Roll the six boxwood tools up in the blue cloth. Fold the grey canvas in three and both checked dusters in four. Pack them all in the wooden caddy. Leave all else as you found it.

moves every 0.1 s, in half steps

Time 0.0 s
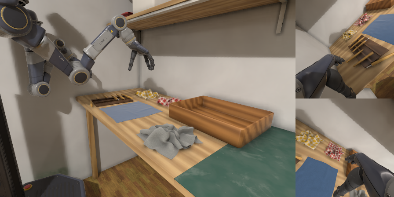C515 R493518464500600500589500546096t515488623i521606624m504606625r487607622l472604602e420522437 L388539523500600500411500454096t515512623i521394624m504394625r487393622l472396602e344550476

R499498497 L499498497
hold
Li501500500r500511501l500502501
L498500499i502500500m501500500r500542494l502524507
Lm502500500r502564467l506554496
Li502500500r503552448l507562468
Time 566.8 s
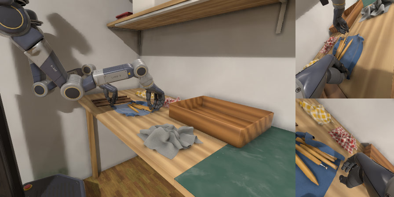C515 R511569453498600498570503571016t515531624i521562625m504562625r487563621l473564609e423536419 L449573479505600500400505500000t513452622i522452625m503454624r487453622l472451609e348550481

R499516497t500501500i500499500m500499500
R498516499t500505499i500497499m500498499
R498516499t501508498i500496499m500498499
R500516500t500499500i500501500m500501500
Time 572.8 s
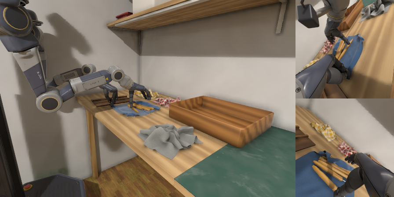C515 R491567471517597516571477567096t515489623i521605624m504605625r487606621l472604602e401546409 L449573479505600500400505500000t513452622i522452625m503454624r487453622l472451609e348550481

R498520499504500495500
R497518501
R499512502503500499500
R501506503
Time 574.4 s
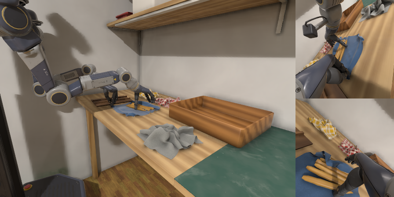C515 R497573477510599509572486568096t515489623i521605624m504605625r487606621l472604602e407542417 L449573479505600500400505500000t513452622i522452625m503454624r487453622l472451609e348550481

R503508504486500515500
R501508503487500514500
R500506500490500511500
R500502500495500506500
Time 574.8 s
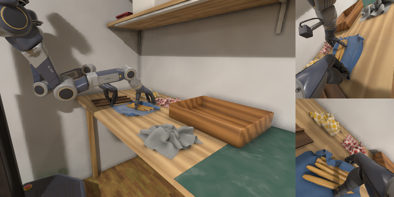C515 R497574477500600501573499568096t515489623i521605624m504605625r487606621l472604602e411538422 L449573479505600500400505500000t513452622i522452625m503454624r487453622l472451609e348550481

hold
hold
hold
R492498503
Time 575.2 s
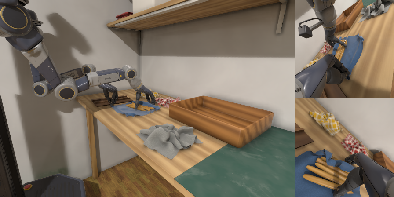C515 R497574477500600500573500568096t515489623i521605624m504605625r487606621l472604602e412538423 L449573479505600500400505500000t513452622i522452625m503454624r487453622l472451609e348550481

R486498506
R480500510
R477500511
R480498508
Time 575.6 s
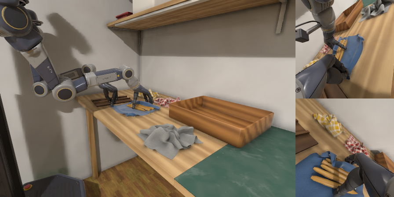C515 R493574479500600500573500568096t515489623i521605624m504605625r487606621l472604602e410538422 L449573479505600500400505500000t513452622i522452625m503454624r487453622l472451609e348550481

R486498506
R491500505
hold
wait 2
Rt500503501i500499501m500498501r500497500l500498501
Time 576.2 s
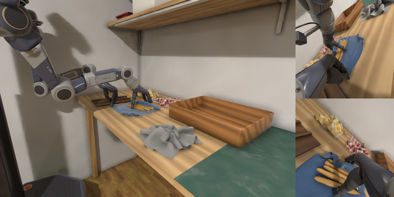C515 R492575480500600500573500568096t515489623i521605624m504605625r487606621l472604602e409539422 L449573479505600500400505500000t513452622i522452625m503454624r487453622l472451609e348550481

R500498500499500502500t500507502i500496501m500497500r500495500l500496502
Rt500503501m500499500
Rt500505501i500496501m500498500
Rt500500499i500498500m500497500l500502499
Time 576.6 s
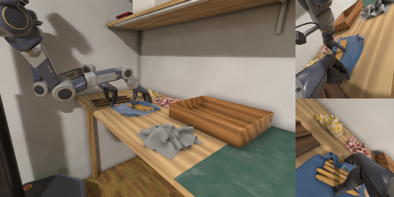C515 R492575480499600500573501568092t515494625i521600626m504603625r487601621l472600604e409538423 L449573479505600500400505500000t513452622i522452625m503454624r487453622l472451609e348550481

Rt500503500i500498500m500498500r500497500l500498501
R497500496t500507501i500496500m500497500
Rt500508502i500495501m500497500r500494500l500495503
R497498496t500510502i500494501m500496500r500495500l500495502
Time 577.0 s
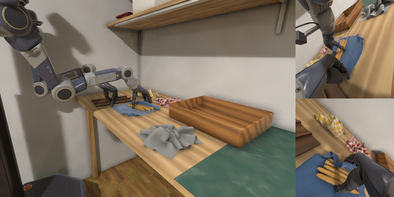C515 R492575480499600500573501568084t515499625i521596626m504599625r487597621l472598606e409539422 L449573479505600500400505500000t513452622i522452625m503454624r487453622l472451609e348550481

R495498496t500505500i500496500r500495500l500496502
R494500495t500508500i500496500
R494500495501500498500t500504500i500497500
R494498495502500496500t500509500i500494500m500497500r500496500l500498501
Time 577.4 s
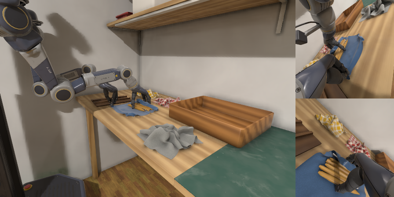C515 R491575479500600500573500568080t516501625i521595626m504597625r487595621l472595607e408539421 L449573479505600500400505500000t513452622i522452625m503454624r487453622l472451609e348550481

R495496496504500495500t500505500i500496500m500498500l500498501
R494496495505500494500t500508500i500495500m500497500r500496501l500498501
R494496495506500492500t499506500m500497500r500494501l500497501
R494496495508500493500t499509500i500494500m500496500
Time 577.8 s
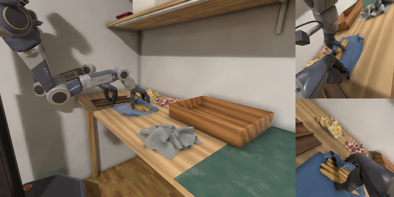C515 R490574479505600505573493568071t516505625i521589626m504593625r487591622l472591609e405542418 L449573479505600500400505500000t513452622i522452625m503454624r487453622l472451609e348550481

R494494495509500491500t499505500r500494500l500497501
R494496495509500491500t500508500i500495500m500496500r500495500l500497501
R494496495508500493500t500509499i500494500m500495500r500495500l500496500
Rt500509499l500496500
